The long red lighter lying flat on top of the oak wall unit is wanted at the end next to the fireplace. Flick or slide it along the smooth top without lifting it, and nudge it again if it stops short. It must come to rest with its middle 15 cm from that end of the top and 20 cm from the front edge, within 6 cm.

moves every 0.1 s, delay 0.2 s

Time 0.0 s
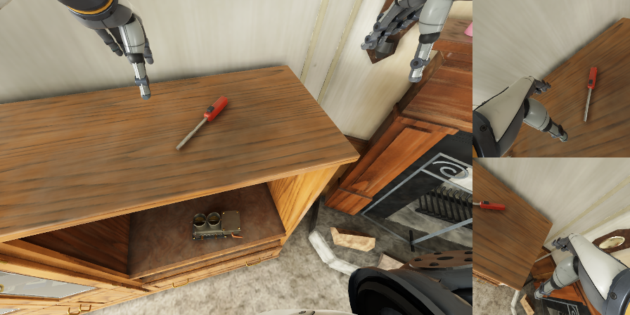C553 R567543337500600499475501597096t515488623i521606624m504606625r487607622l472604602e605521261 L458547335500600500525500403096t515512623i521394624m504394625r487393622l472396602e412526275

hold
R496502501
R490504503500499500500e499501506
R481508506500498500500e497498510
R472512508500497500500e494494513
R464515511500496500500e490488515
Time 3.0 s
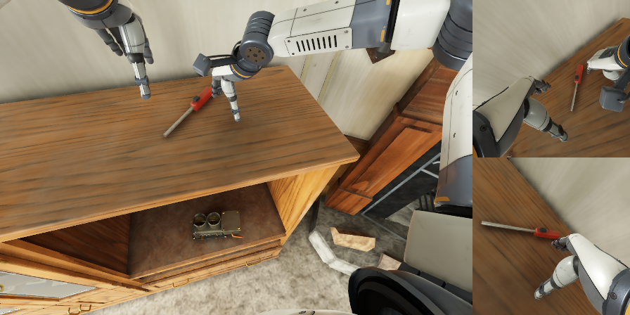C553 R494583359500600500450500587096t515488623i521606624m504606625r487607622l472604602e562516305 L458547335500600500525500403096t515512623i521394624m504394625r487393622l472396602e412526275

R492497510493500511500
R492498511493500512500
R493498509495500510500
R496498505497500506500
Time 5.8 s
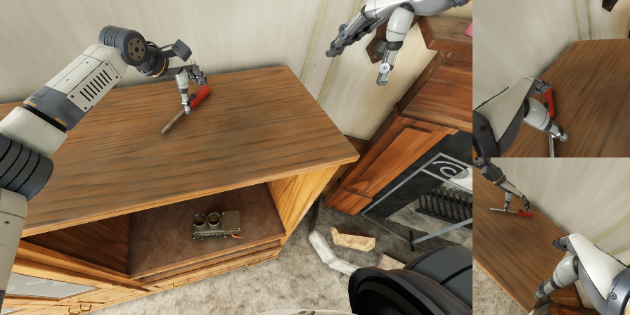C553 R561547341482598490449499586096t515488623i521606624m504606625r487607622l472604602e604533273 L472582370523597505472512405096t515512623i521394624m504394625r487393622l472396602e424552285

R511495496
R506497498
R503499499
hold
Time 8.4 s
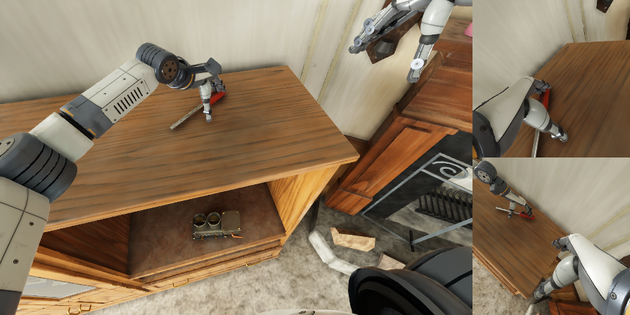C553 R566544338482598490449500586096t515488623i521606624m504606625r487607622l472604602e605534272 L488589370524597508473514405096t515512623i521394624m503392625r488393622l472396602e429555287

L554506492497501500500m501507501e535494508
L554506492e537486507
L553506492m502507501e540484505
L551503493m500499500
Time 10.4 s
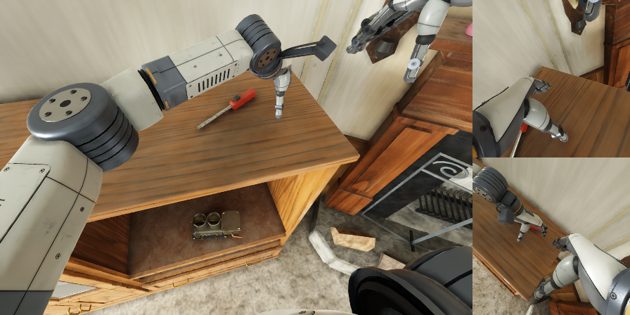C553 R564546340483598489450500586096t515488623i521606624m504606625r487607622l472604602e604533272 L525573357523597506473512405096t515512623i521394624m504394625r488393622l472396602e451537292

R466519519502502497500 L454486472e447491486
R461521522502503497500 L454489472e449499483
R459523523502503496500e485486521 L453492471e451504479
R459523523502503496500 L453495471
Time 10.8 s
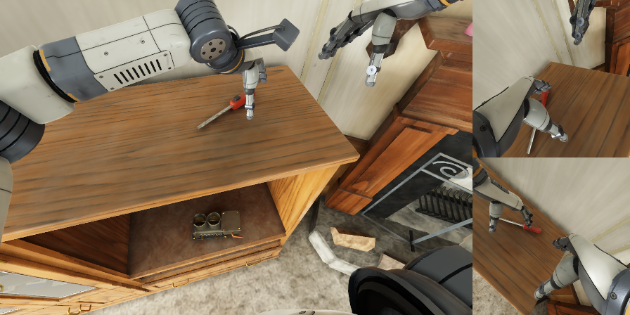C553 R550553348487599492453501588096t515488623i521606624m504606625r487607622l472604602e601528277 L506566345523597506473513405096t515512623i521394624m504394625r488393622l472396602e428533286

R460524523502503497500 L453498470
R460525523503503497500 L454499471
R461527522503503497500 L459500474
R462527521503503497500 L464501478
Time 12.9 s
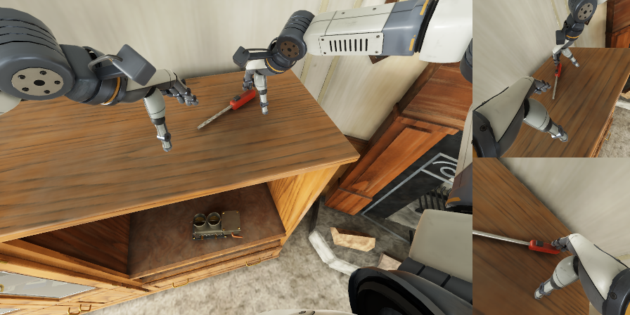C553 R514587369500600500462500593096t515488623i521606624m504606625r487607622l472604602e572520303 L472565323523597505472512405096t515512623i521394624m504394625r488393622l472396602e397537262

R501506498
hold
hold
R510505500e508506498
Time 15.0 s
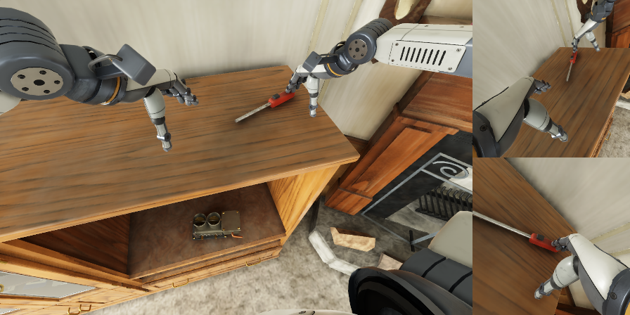C553 R546587368500600500462500593096t515488623i521606624m503602626r487607622l472604602e591524290 L472565323523597505472512405096t515512623i521394624m504394625r488393622l472396602e397537262

R500469491
R500476491
R500482492
R499489495
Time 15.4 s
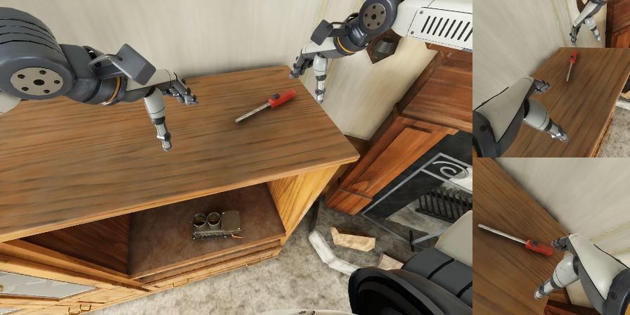C553 R546572365500600500462500593096t515488623i521606624m504606625r487607622l472604602e592520286 L472565323523597505472512405096t515512623i521394624m504394625r488393622l472396602e397537262

R499495497
R500498499
hold
hold
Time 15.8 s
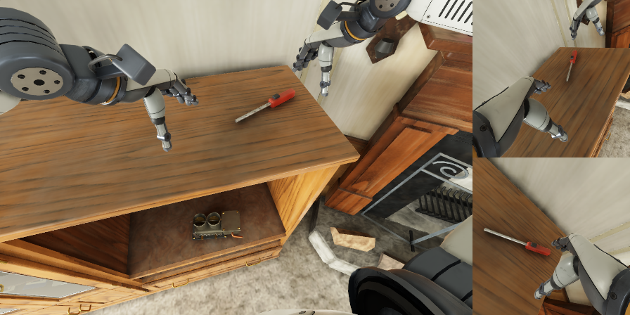C553 R546568363500600500462500593096t515488623i521606624m504606625r487607622l472604602e593519285 L472565323523597505472512405096t515512623i521394624m504394625r488393622l472396602e397537262

hold
hold
hold
hold
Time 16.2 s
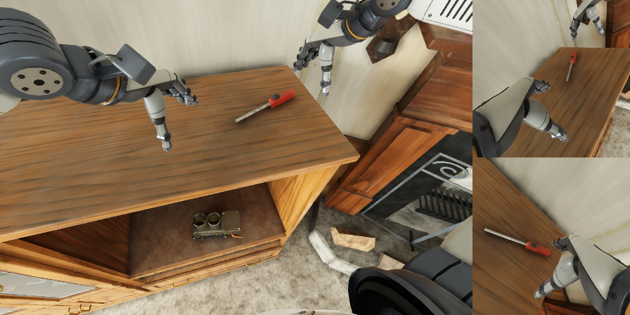C553 R546568363500600500462500593096t515488623i521606624m504606625r487607622l472604602e593519285 L472565323523597505472512405096t515512623i521394624m504394625r488393622l472396602e397537262

hold
hold
hold
hold
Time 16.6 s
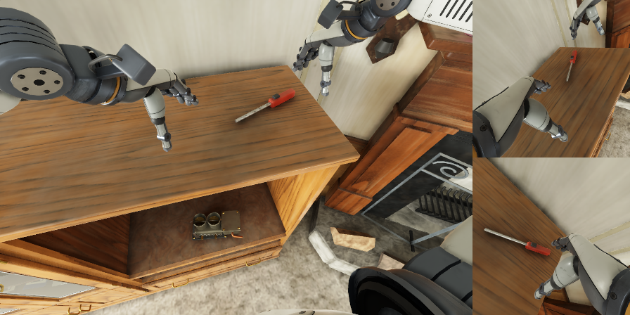C553 R546568363500600500462500593096t515488623i521606624m504606625r487607622l472604602e593519285 L472565323523597505472512405096t515512623i521394624m504394625r488393622l472396602e397537262

done
